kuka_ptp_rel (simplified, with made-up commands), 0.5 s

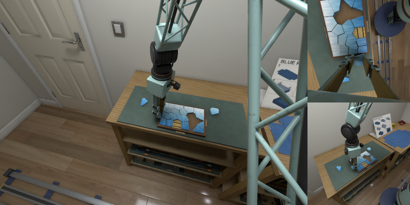R joints -32 28 126 3 26 -45, 533 322 89, 0 2 -100, -96 27 1, 39. Torso joints 65. Camera 57 230 674, 66 17 -73, 25 -97 0

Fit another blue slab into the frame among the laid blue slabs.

PTP_REL {A1 11.88, A2 -1.21, A3 4.63, A4 0.66, A5 -3.39, A6 -44.27}
GRIP(32.9)
